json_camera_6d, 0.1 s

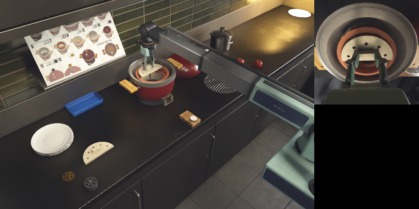R -49 -222 1549, 0 76 65, 75 -43 50, 39. Base. Camera 1028, 0 -76 -65
{"arm": {"position": [-0.049, -0.222, 1.549], "rotation": [-0.665, -0.487, 0.566, 0.746, -0.434, 0.505], "gripper": 0.039}, "base": [0.000, 0.000, 0.000]}

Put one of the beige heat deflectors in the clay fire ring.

{"arm": {"position": [-0.049, -0.221, 1.549], "rotation": [-0.665, -0.487, 0.566, 0.747, -0.433, 0.505], "gripper": 0.029}, "base": [0.000, 0.000, 0.000]}
